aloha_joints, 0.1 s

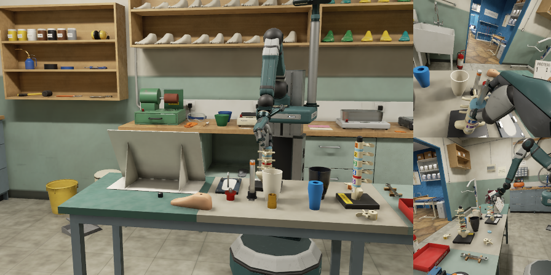R joints -6 32 124 -20 39, 592 89 194, 17 40 -90, 91 -41 0, 17, tips 16 24 125, 16 68 126, 7 44 69. Torso joints 716. Base. Camera 2265 537 546, -90 -40 -18, -41 91 0
[-0.104, 0.566, 2.165, -0.351, 0.676, 0.18, 0.016, 0.024, 0.125, 0.016, 0.068, 0.126, 0.007, 0.044, 0.069, 0.716, 0.000, 0.000, 0.000]

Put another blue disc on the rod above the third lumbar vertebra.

[-0.103, 0.567, 2.163, -0.350, 0.675, 0.21, 0.016, 0.020, 0.125, 0.016, 0.071, 0.126, 0.007, 0.044, 0.069, 0.716, 0.000, 0.000, 0.000]
